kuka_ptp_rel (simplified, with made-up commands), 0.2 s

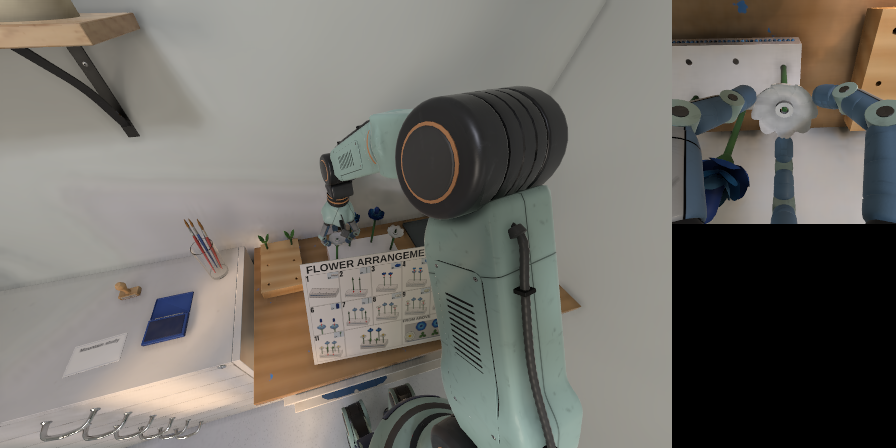R joints -6 22 97 -1 51 -49, 490 53 968, 1 1 -100, 57 82 1, 53, tips 0 -34 147, 30 17 146, -30 17 146. Torso joints 259. Base. Camera 51 187 1509, 66 -20 -72, -28 -96 0

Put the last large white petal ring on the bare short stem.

PTP_REL {A1 -0.02, A2 0.00, A3 0.11, A4 -0.01, A5 -0.11, A6 0.03}
GRIP(38.3)
